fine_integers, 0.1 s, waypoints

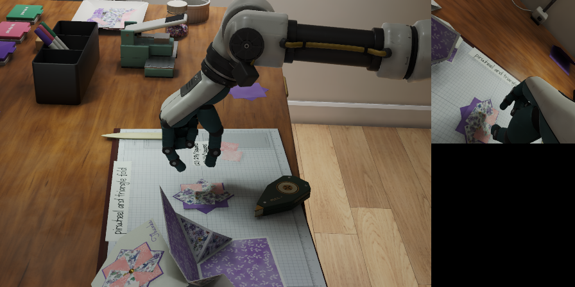R 509 -328 806, -16 -1 -99, 98 8 -16, 16, tips 15 25 124, 15 69 125, 6 43 74, -10 40 66, -21 39 59. Camera 481 544 1337, 0 -87 -50, -100 -2 3
50851,-32761,80643,-20450,-22285,1844,1575,1498,2519,12418,1508,6868,12540,631,4320,7442,-967,4045,6585,-2140,3884,5945

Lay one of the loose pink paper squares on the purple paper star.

47679,-40113,80895,-21413,-23338,-458,1556,1517,2444,12450,1541,6887,12506,626,4327,7460,-971,4045,6610,-2127,3923,5895
